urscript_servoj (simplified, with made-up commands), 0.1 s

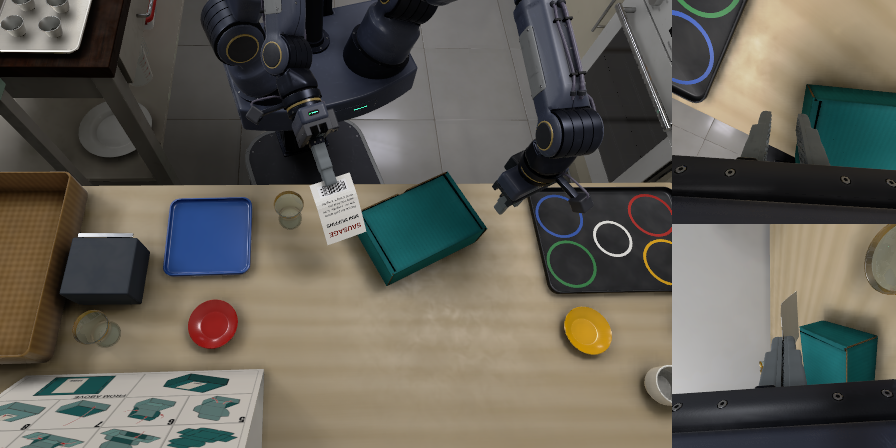R joints 84 -42 90 137 160 23 -50, 465 -127 184, 91 5 -42, -42 -1 -91, 0. L joints -10 42 -5 64 -17 76 20, 585 194 124, 1 0 -100, 16 -99 0, 26. Torso joints 480. Base. Camera 834 -274 875, -37 17 -91, 32 94 5
right: servoj([1.4621, -0.7373, 1.5747, 2.3998, 2.7931, 0.3975, -0.8682])
right: rq_move(255)
left: servoj([-0.1790, 0.7393, -0.0927, 1.1149, -0.2952, 1.3329, 0.3432])
left: rq_move(196)
set_torso([0.480])
set_base([0.000, 0.000, 0.0000])

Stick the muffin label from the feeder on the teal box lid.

right: servoj([1.5739, -0.7653, 1.6955, 2.3379, 2.6752, 0.4890, -0.7576])
